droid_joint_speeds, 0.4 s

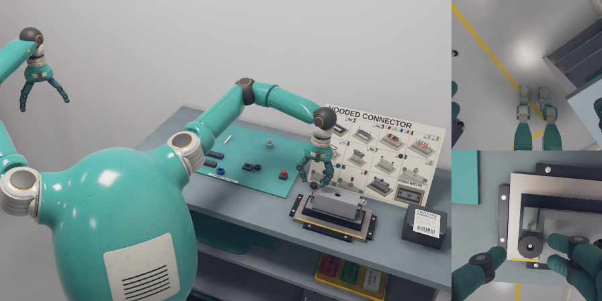R joints 113 83 90 102 73 90 151, -74 -635 133, 0 0 -100, -68 -73 0, 39, tips 0 -28 146, 12 28 147, -12 27 147. L joints 129 45 -75 64 -72 108 -40, 552 98 274, 0 0 -100, 0 -100 0, 126, tips 0 75 145, 12 -74 147, -12 -74 147. Torso joints 435. Base. Camera -999 208 1031, 73 -40 -55, -46 -89 4

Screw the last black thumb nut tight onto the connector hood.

[0.12, -0.22, -0.15, 0.09, -0.07, 0.06, -1.20, 0.69, 0.000, 0.000, 0.000, 0.000, 0.000, 0.000, 0.000, 0.000, 0.000, 0.00, 0.00, 0.00, 0.00, 0.00, 0.00, 0.00, 0.00, 0.000, 0.000, 0.000, 0.000, 0.000, 0.000, 0.000, 0.000, 0.000, 0.000, 0.000, 0.000, 0.000]
